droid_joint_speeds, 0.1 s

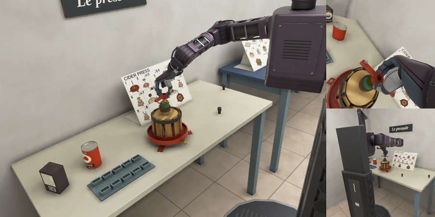R joints 79 23 -94 104 41 -80 87, 521 10 216, 0 1 -100, 100 0 0, 21, tips 11 20 104, 20 54 105, 5 53 105, -9 36 47, -18 35 43. Torso joints 666. Base. Camera 7 852 670, 47 -75 -47, -87 -49 -8

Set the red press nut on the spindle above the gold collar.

[0.00, 0.00, 0.00, 0.01, 0.00, -0.01, 0.01, 0.69, 0.007, -0.024, 0.000, 0.006, 0.030, 0.000, 0.000, 0.032, 0.000, 0.000, 0.000, 0.000, 0.000, 0.000, 0.000, -0.001, 0.000, 0.000, 0.00]
